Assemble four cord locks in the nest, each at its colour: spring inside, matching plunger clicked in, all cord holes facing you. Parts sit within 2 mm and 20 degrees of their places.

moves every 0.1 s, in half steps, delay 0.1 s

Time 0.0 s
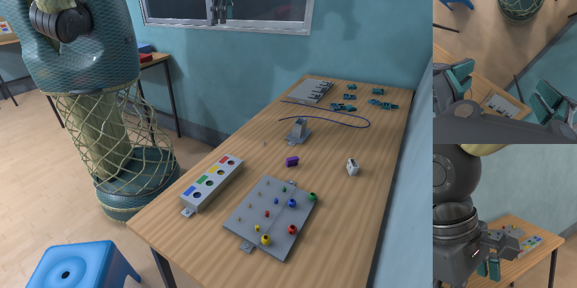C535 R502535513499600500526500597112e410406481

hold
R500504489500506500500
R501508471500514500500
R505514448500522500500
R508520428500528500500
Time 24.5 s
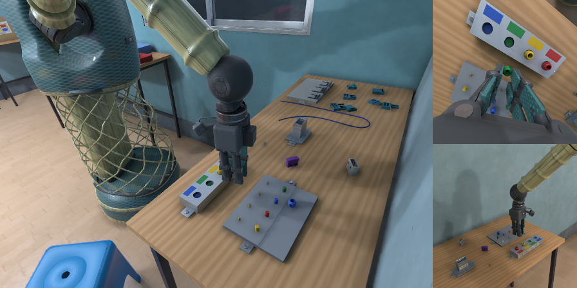C535 R499597359500600500540500592018e419459403

R459514510501494502500e477492490
R476516505e493502494
R489518504500498500500e500506496
R496510501498498501500e501506497
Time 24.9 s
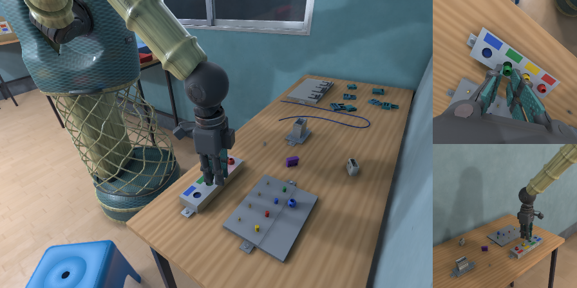C535 R489600362499600500535500594018e414457401

Re502502499
R500498500500500500500
R501498502
hold
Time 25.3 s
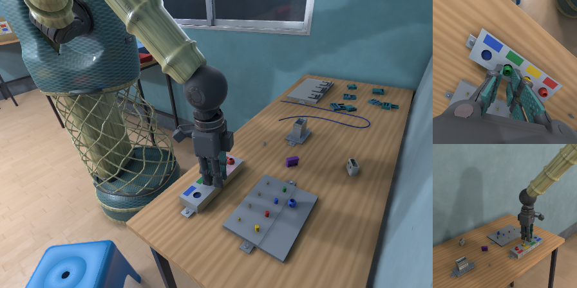C535 R489602362499600500535501594018e414457400

R501504502
R501510502
R501512502
R500508500
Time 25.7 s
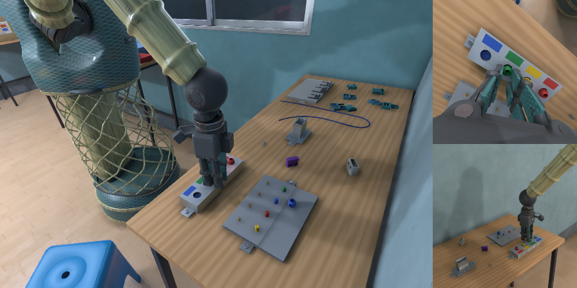C535 R489603362499600500535500594018e415458400

hold
hold
hold
R501500502500500500510
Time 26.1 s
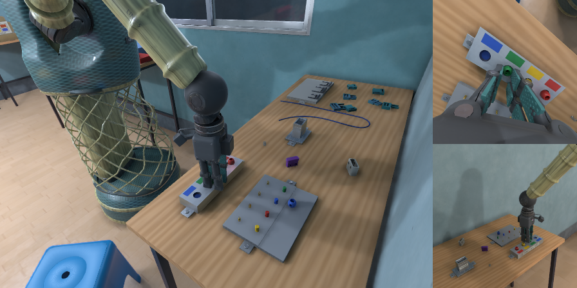C535 R489604362499600500535500594018e415459400

hold
hold
hold
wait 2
R500482500
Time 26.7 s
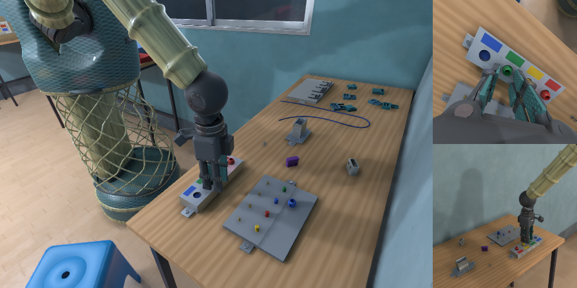C535 R489604362499600500535500594028e415459400

R500466500500498500500
R511466500500490500500
R523478497500480500500
R541486490500472500500
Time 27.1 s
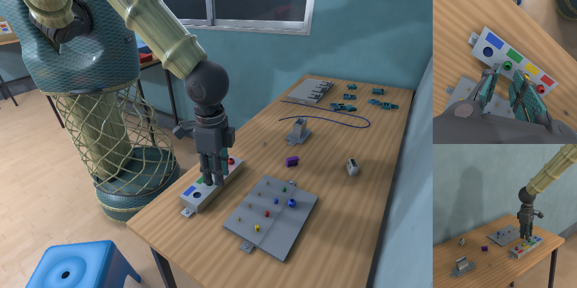C535 R490599361499600500530500596028e413457400

R555490486500468500500
R571492482500466500500
R580494479498466501500
R583498475498466501500
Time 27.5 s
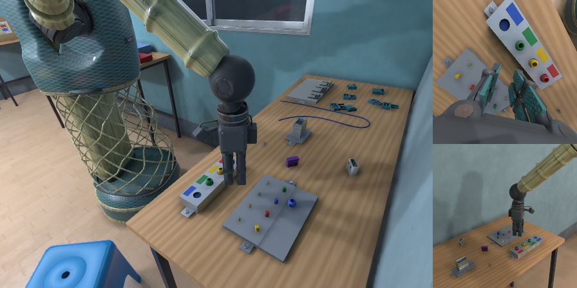C535 R504597358499600500506500600028e417463399

R584500477499466498500
R583500475499466498500
R581500476499466498500
R577506478499466498500
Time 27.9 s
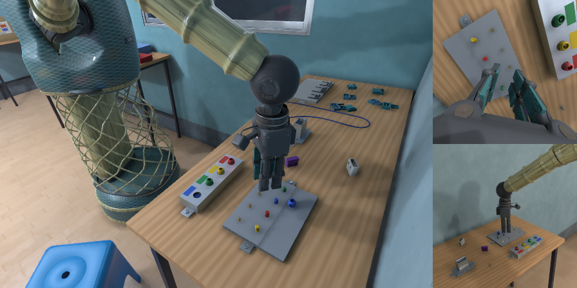C535 R522597352498600500480500598028e428477399

R570510481499468498500
R554516485499472498500
R539522491499476498500
R522524495497484499500
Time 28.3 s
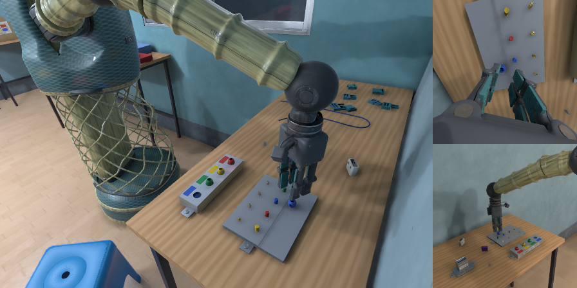C535 R535600348499600500458499591028e438493402

R510520498
R503510501
R501502502
hold
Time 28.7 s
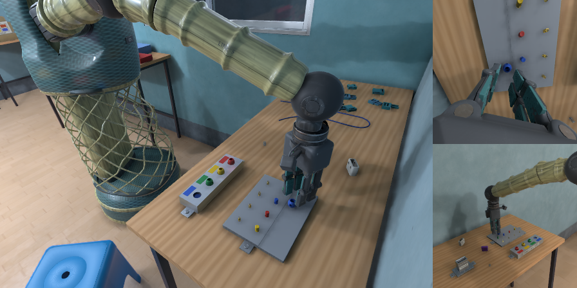C535 R537604348499600499453500589028e441500404

hold
R498508501
R498516501
R500518500
R501514502
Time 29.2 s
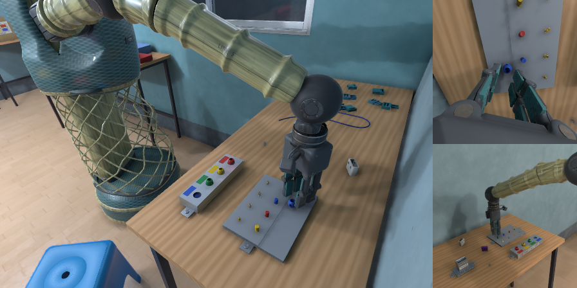C535 R537605348499600499454500589028e442501403

R499508503
hold
R500498500
R500498500500500500485
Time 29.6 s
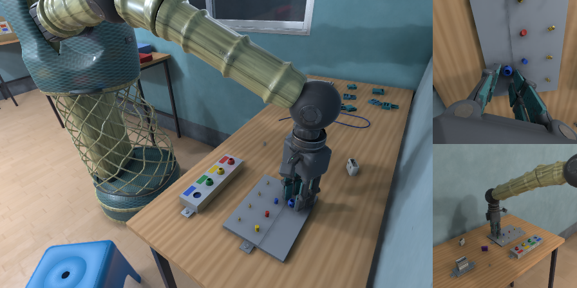C535 R537608348499600499454500589028e442502404

hold
R501498502
hold
hold
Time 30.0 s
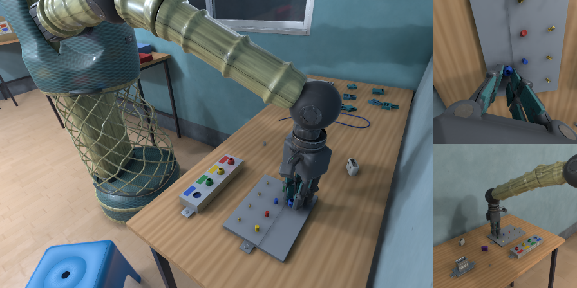C535 R537608348499600499454500589018e442502404

hold
R498482501
R498466501
R494456500500510500500
R486462502500522500500
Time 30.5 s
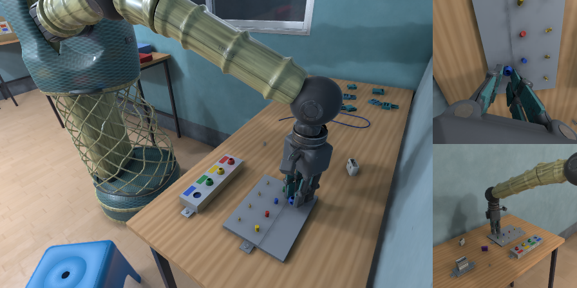C535 R537604347499600499454500589018e441500403

R475470502502532499500e475460486
R466478501503538501500e471460486
R455484501501538502500e469454487
R449490503500538500500
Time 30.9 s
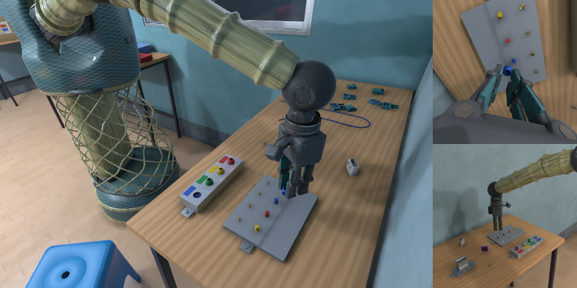C535 R532598347499600500474500597018e436491401

R446494505500538500500
R446496505500538500500
R445498503501538502500
R443498503501538502500
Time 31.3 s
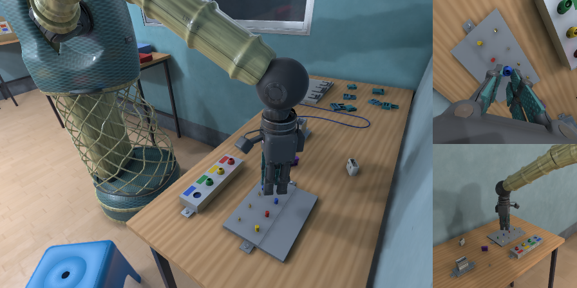C535 R521597348500600500503500600018e429480399

R443498503500538500500
R443498503500538500500
R443498503501538502500
R443500503501538502500
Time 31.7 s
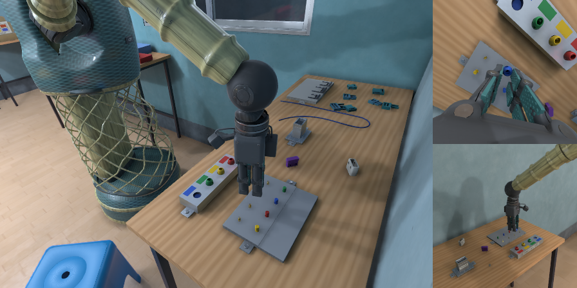C535 R508597348500600500532500595018e422470398

R443500503501538502500
R441498504501540502500
R441498504501538502500e475468503
R441500504500538500500e475470503
